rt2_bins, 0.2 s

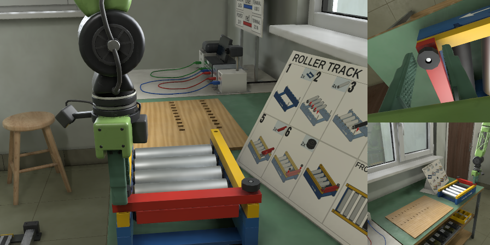R 618 -129 112, 0 0 -100, 45 89 0, 39. Base. Camera 427 -699 434, 44 84 -32, 88 -47 -2

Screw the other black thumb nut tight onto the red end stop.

0 128 128 128 128 128 129 255 128 128 128
